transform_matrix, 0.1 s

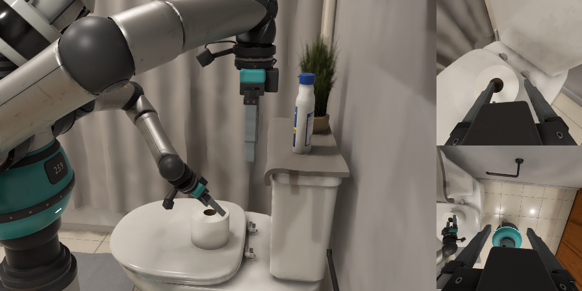R 447 14 500, 0 0 -100, 0 -100 0, 80. L 318 423 140, 43 48 -77, 74 -67 -1, 66. Camera 478 -643 742, -13 93 -35, 99 14 0
right matrix: 1.000 0.000 0.000 0.447 0.000 -1.000 0.000 0.014 0.000 0.000 -1.000 0.500; gripper: 0.080
left matrix: 0.519 0.741 0.426 0.318 0.563 -0.671 0.482 0.423 0.643 -0.010 -0.766 0.140; gripper: 0.066

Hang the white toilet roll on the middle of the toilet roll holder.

left matrix: 0.518 0.741 0.426 0.323 0.564 -0.671 0.481 0.429 0.643 -0.009 -0.766 0.117
